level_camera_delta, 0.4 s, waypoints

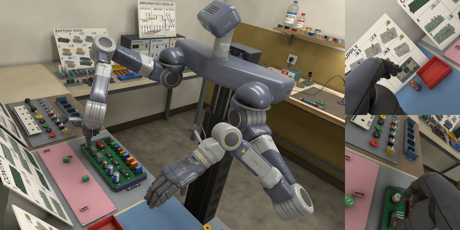R -258 657 879, 1 100 0, -38 0 93, 18, tips 15 24 124, 15 70 125, 6 44 74, -10 40 66, -22 39 60. L 61 549 531, -17 98 -9, 86 20 48, 96, tips 15 12 123, 21 -106 124, 4 -106 125, -13 -107 122, -28 -104 102. Base. Camera 741, 7 48 87, 99 -14 0

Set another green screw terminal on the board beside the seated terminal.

R469502480499437500501t500500500i500500500m500500500r500500500l500500500 L500500500 B500500500
